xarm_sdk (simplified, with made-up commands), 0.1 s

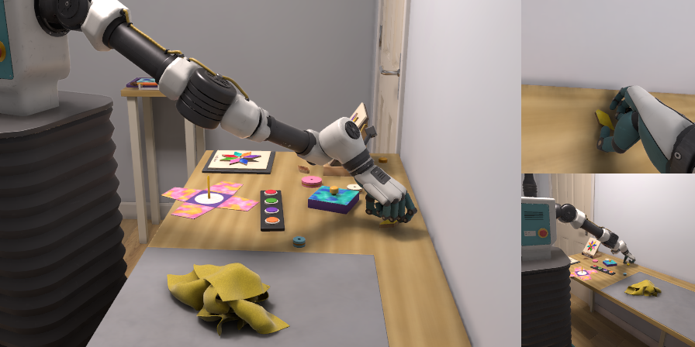R 232 -803 8, 17 -3 -98, -21 -98 -1, 22, tips 16 21 106, 17 73 108, 6 43 75, -10 40 66, -21 39 59. Base. Camera -1019 -1082 568, 85 41 -33, 43 -90 -1
arm.set_servo_cartesian([231.7, -803.3, 8.0, -179.7, -10.1, -12.1])
arm.set_gripper_position(194)
arm.move_thumb(16.3, 21.2, 106.5)
arm.move_index(16.6, 72.7, 107.5)
arm.move_middle(6.5, 43.4, 74.5)
arm.move_ring(-9.8, 39.8, 65.7)
arm.move_little(-21.0, 38.8, 59.3)
base.move(0.0, 0.0, 0.0)

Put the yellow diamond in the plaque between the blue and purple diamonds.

arm.set_servo_cartesian([232.4, -803.4, -6.5, -179.9, -10.1, -12.1])
arm.set_gripper_position(195)
arm.move_thumb(16.3, 20.8, 106.5)
arm.move_index(16.5, 73.1, 107.6)
arm.move_middle(6.5, 43.5, 73.8)
arm.move_ring(-9.9, 39.9, 65.9)
arm.move_little(-20.7, 38.8, 59.3)
base.move(0.0, -0.1, 0.0)
